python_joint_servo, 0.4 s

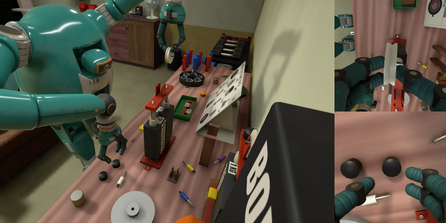R joints 81 68 -95 126 73 -65 -1, 337 -214 66, 0 -1 -100, 16 99 -1, 37, tips 0 -28 145, 12 26 146, -12 26 146. L joints 130 51 -95 89 -53 89 60, 437 76 414, -4 0 -100, 100 -1 -4, 9, tips 0 13 145, 12 -13 146, -12 -13 146. Torso joints 480. Base. Camera 675 -569 623, -28 75 -60, 93 37 4
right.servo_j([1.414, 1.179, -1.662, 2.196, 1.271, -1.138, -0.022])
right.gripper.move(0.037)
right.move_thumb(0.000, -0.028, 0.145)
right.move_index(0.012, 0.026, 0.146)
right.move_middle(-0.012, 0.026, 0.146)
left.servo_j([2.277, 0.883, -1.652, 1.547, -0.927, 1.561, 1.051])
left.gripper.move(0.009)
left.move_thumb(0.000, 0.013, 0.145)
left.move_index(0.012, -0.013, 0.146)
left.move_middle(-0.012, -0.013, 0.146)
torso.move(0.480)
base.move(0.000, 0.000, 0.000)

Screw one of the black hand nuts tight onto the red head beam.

right.servo_j([1.416, 1.181, -1.661, 2.198, 1.271, -1.140, -0.021])
right.gripper.move(0.038)
right.move_thumb(0.000, -0.028, 0.146)
right.move_index(0.012, 0.027, 0.146)
right.move_middle(-0.012, 0.027, 0.146)
left.servo_j([2.262, 1.155, -1.665, 1.724, -0.965, 1.604, 0.963])
left.gripper.move(0.000)
left.move_thumb(0.000, -0.002, 0.138)
left.move_index(0.012, -0.001, 0.142)
left.move_middle(-0.012, -0.002, 0.142)
